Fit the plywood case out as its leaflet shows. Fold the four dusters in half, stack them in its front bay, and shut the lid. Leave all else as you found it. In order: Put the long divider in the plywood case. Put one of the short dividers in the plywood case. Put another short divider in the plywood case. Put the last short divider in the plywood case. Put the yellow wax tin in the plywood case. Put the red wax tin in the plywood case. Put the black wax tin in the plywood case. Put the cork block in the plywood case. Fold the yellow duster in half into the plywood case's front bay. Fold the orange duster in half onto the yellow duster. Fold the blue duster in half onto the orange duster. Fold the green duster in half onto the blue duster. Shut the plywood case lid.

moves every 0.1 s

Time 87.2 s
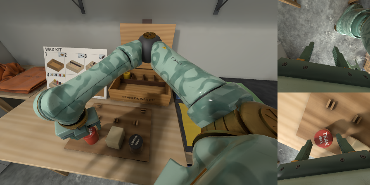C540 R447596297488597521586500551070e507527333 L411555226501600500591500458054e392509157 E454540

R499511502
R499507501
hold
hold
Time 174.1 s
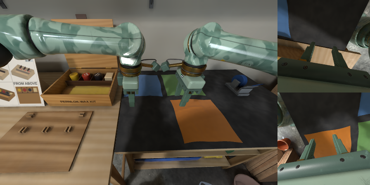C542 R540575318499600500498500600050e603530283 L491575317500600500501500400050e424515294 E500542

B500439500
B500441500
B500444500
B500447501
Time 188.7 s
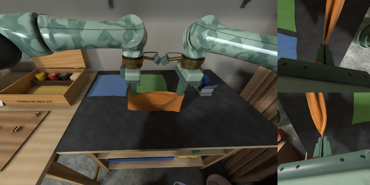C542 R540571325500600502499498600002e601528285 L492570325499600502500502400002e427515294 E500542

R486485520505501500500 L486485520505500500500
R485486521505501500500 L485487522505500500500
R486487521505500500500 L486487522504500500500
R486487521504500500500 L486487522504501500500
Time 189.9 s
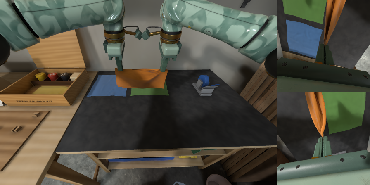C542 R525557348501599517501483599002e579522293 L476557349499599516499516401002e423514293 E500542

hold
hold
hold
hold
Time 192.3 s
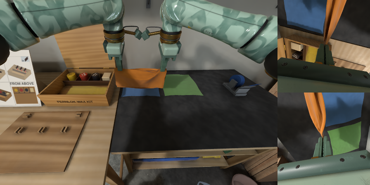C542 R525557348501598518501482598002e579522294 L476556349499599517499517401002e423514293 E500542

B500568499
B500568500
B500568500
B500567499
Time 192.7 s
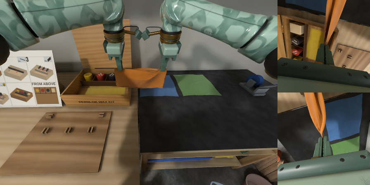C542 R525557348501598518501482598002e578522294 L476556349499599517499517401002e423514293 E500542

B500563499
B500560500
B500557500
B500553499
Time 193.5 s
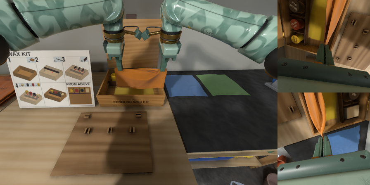C542 R525557348501598518501482598002e579522293 L476556349499599517499517401002e423514293 E500542

B500523500
B500516500
B500508500
hold
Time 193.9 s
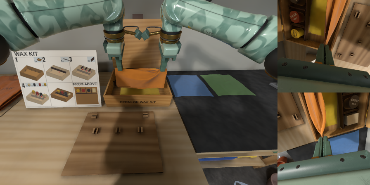C542 R525557348501598518501482598002e579522293 L476557349500599517499517401002e424514293 E500542

hold
hold
hold
hold
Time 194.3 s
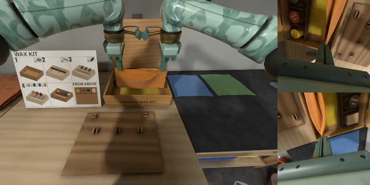C542 R525557348501598518501482598002e579522293 L476556349499599517499517401002e423514293 E500542

hold
hold
R500500502 L500500502
R500501505501500500500 L500501505501500500500
R499503511503500500500 L499503510503500500500
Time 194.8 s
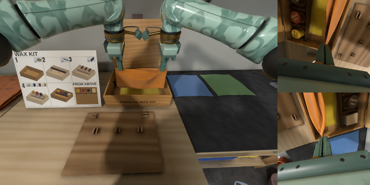C542 R525558350501598518501482598002e578522294 L476557351499598518499518402002e424514294 E500542

R499504516504500500500 L499505515504500500500
R499505520504499500500 L498506519504500500500
R499506522505499500500 L499507521505500499500
R498506523505500500500 L499507522505500499500
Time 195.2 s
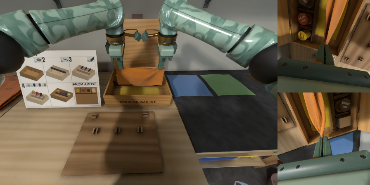C542 R524561359501597524500476597002e574526296 L476560359500597524500524403002e426518295 E500542

R499507523505500500500 L499507522505500500500
R499508523506499501500 L499508522506500500500
R499509523506499501500 L499509522506500499500
R499511521504500500500 L499511520504500499500
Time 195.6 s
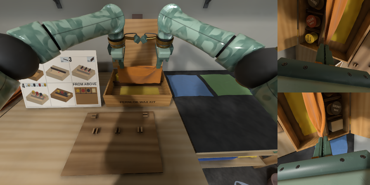C542 R524565369500595530500470595002e569530297 L475564369501595530500530405002e429523297 E500542

R499514519503500500500 L499514518503500500500
R499516517 L500516516
R500517516502500500500 L501516515502500500500
R500515514 L500515514502500500500
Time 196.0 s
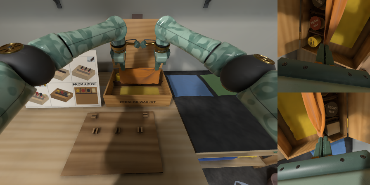C542 R524572377500595532500468595002e563534299 L475572377500595532500532405002e435528299 E500542

R499512512502500500500 L500512512502500500500
R500508508 L500508508
R500505504 L501505504
R500502501501500500500 L500502501501500500500
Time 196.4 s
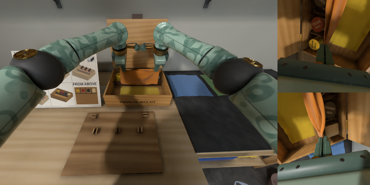C542 R524576380500594534500466594002e559536299 L475575380500594534500534406002e439532299 E500542

L500499500
hold
hold
R500499500
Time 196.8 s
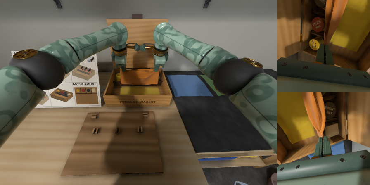C542 R524576380500594534500466594002e559537299 L475575380500594534500534406002e439532299 E500542

hold
hold
hold
hold
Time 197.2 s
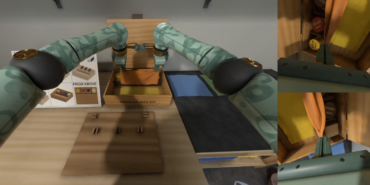C542 R524576380500594534500466594002e559536299 L475575380500594534500534406002e439532299 E500542

R500501498 L500501498
R500503497 L500503497
R501506495 L500506495
R501508493 L501509493
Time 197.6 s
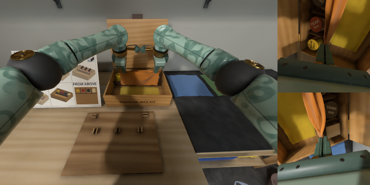C542 R524578379500594534500466594002e561538299 L475577379500594534500534406002e437532299 E500542

R500509491 L501510491
R500509490 L500510490
R500509489499500500500 L500510489499500500500e489499499
R501509489 L500509489
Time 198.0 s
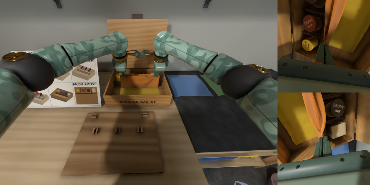C542 R524582375500594534500466594002e567540299 L475582375500594534500534406002e432533299 E500542

R500509489499500500500 L500508489499500500500
R500508489498500500500 L499508488498500500500
R500508488 L500509488
R500509488499500500500 L500509488499500500500
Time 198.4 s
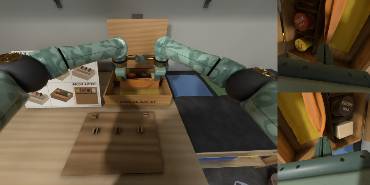C542 R524586370500595532500468595002e571542298 L475586370500595532500532405002e428534299 E500542

R500509488499500500500 L500508488499500500500
R500508488499500500500 L500508488498500500500
R500508488499500500500e508501498 L500509489
R500509489498500500500e507501498 L500509489499500500500
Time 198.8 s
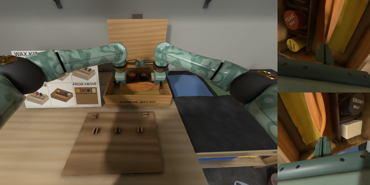C542 R524591366501595531500469595002e575544297 L475590365500595530500530405002e424535299 E500542

R500509489 L500509489499500500500
R500510489499500500500 L500509489
R500509489499500500500 L500508489499500500500
R500508489498500500500 L500509489498500500500
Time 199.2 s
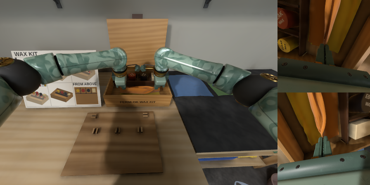C542 R524595361500596529500471596002e578546297 L475594361500596529500529404002e421536298 E500542

R500509489 L499509489
R500510489499500500500 L499509489499500500500
R500509489498500500500 L500509489498500500500
R500509489 L501510490
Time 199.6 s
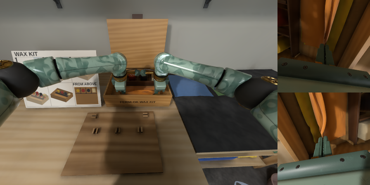C542 R524599356500597526500474597002e580548296 L475599356500597526500526403002e419537298 E500542

R500509490498500500500 L500510490498500500500
R500509491 L500509491
R500506493499500500500 L500506493499500500500
R500504495 L500503495
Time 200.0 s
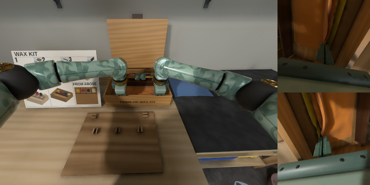C542 R524603353500597524500476597002e581550295 L475602353500597524500524403002e418539298 E500542

L500501497
hold
hold
R500499500500500500514 L500499500500500500515
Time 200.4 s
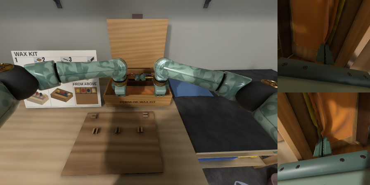C542 R524603353500597524500476597005e582550295 L475603353500597524500524403002e418539297 E500542

hold
hold
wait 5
R500497499 L500497499
R501495498 L500495498
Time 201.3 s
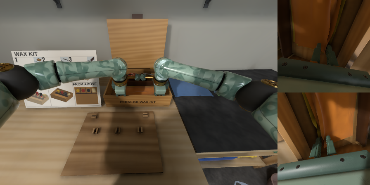C542 R524603353500597524500476597016e581550295 L475602353500597524500524403017e418539297 E500542

R501491497 L500491497
R500486495 L500486496
R500481494 L499481495
R500477494500500500505 L499477493500500499504
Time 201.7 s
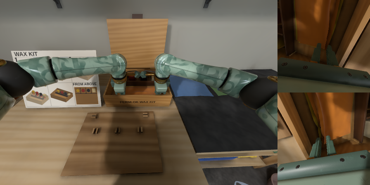C542 R524597351500597524500476597016e583546295 L475597351500597524500524403017e417536297 E500542

R500474493498500500500 L499474493498500499500
R500472493495500500511 L499472493495500500506
R500471495493500500500 L500471495493500501500
R500471497493500500513 L500471497493500501513
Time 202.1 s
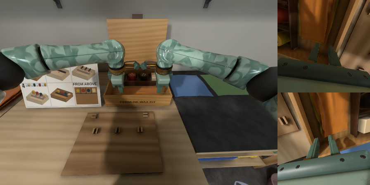C542 R524586349500598518500482598027e582539295 L475585349500598518500518402027e417529296 E500542

R499475501492500500500 L499475502492500500500
R499479506490500500507 L498479507490500500507
R498484509491501500500 L498484510491500500500
R498488509493501500500 L499488509493501500500
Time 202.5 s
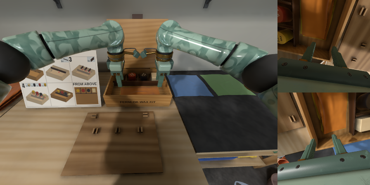C542 R523576351500600505501495600047e574532297 L474576351501600505500505400047e424525297 E500542

R499493505496500500500 L500492505496500501500
R500495502498500500500 L500495503498500501500
L500498501499500500500
R500499500500500500503 L500500500500500500503
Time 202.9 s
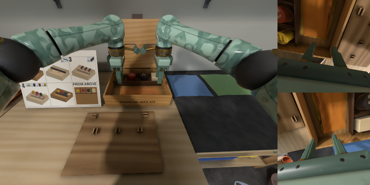C542 R523574352500600500501500600047e570531297 L474574353500600500499500400047e428525297 E500542

L500500500500500500500
L500499499
hold
hold
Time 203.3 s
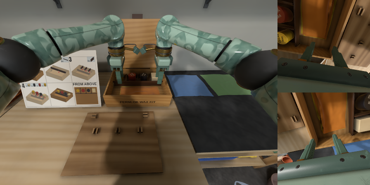C542 R523574353499600500501500600050e570531297 L474574353500600500499500400050e429525297 E500542

hold
B500497500
B500490500
B500480500
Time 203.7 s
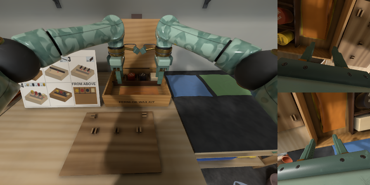C542 R523574352500600500501500600050e570531297 L474574353501600500499500400050e428525297 E500542

B500469500
B500459500
B500451501
B500445501
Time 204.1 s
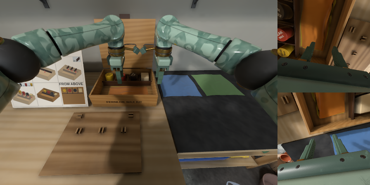C542 R523574353500600500501500600050e567531297 L474574353500600500499500400050e426525298 E500542

B500440500
B500437500
B500436501
B500438501
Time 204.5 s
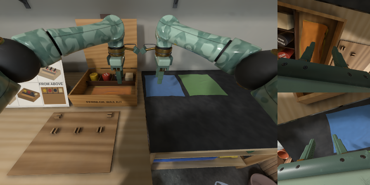C542 R523574353499600500501500600050e566531297 L474574353500600500499500400050e425525298 E500542

B500440500
B500445500
B500451500
B500459500
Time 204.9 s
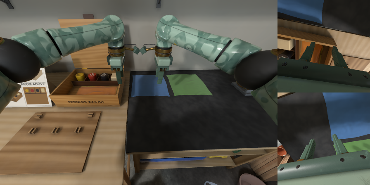C542 R523574353499600500501500600050e569531297 L474574353500600500499500400050e428525297 E500542

B500468500
B500478500
B500489500
B501497501
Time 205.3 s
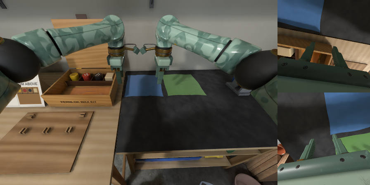C542 R523574353499600500501500600050e569531297 L474574353500600500499500400050e428525297 E500542

B502498501
B505497501
B507495502
B509493502
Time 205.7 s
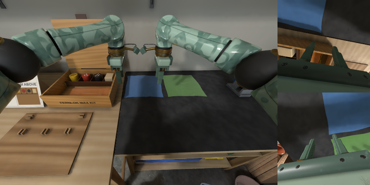C542 R523574353500600500501500600050e570531297 L474574353500600500499500400050e428525297 E500542

B511491503
B512490504
B514489505
B515488505
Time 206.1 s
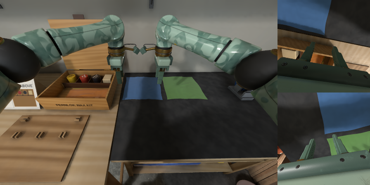C542 R523574353500600500501500600050e570531297 L474574353500600500499500400050e428525297 E500542

B516487505
B517487505
B517487505
B517486505
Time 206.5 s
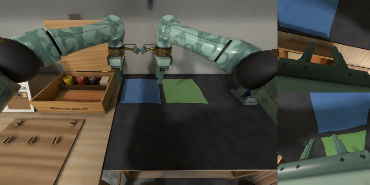C542 R523574353500600500501500600050e569531296 L474574353500600500499500400050e428525297 E500542

B517486505
B517487505
B516488505
B514489505
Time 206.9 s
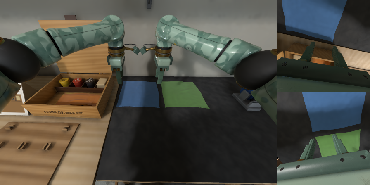C542 R523574352500600500501500600050e570531296 L474574353500600500499500400050e428525297 E500542

B513490504
B511491503
B510492503
B508494502
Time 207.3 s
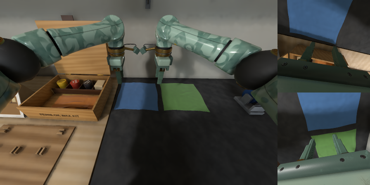C542 R523574353499600500501500600050e570531297 L474574353500600500499500400050e428525297 E500542

B505496501
B503498501
hold
hold
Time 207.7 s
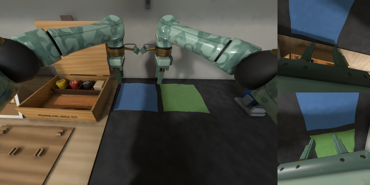C542 R523574353500600500501500600050e570531297 L474574353500600500499500400050e429525297 E500542

hold
hold
R500503500 L500503501
R499507502500500500496 L499507502500500500496
R499514504500501500500 L499514505500501500500
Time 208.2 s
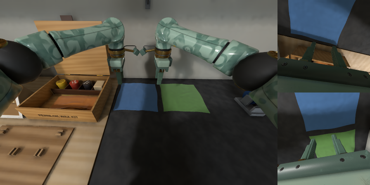C542 R523577353500600500501500600046e570532298 L474576354500600500499500400046e429526298 E500542

R498520506500502500497 L498520507500501500497
R498525508 L498526509500502500500
R497528509500501500496 L498529511500502500496
R497530509500502500500 L498530512
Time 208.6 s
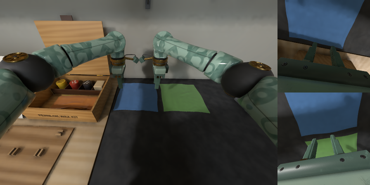C542 R522588357500600500503500600039e566539299 L473588358500600499497499400039e432533299 E500542

R497530509500502500497 L498530511501502500500
R498530508 L498531510
R498530507501501500500 L498530508501501500500
R499528504 L500527505
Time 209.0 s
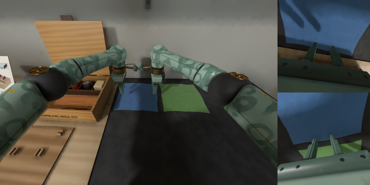C542 R521602361500600500505500600036e560546299 L472602363500600500495500400039e436542300 E500542

R499524501 L500524502500501500497
R500517500 L500517500
R500510500 L500509499
R500504499 L500503499
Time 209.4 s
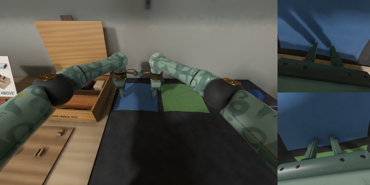C542 R521609361500600500505500600036e559551299 L472608363500600500494500400036e438547300 E500542

hold
hold
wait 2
L500500500
R500501500 L500501499
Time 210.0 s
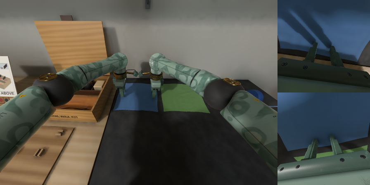C542 R521609361500600500505500600036e559551299 L472609363500600500494500400036e438547300 E500542

R500502500 L500502499
R500502499 L499502500
R500502499 L500502499
R500502499 L500501499
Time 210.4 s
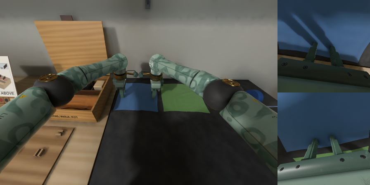C542 R521610361500600500505500600036e559552299 L472610363500600500494500400036e438548300 E500542

R500502499 L500502500
R500503499
R500503499500500500494 L500502499500500500494
hold
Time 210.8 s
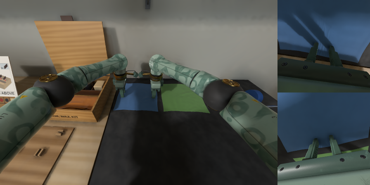C542 R521610361500600501505499600030e559552299 L472610363500600500494500400030e438548300 E500542

hold
R500502500 L500503500
R500502500499500500494 L500503500500500500494
L500502500
